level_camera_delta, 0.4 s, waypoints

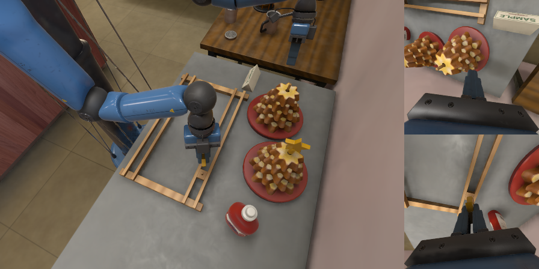R -11 583 238, 1 97 -26, 100 0 7, 12. L 300 513 569, -2 92 -38, 40 36 84, 0. Base. Camera 712, -2 88 48, 100 3 0

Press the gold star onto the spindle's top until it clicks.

R570470554501469500488 L503501499 B500500500
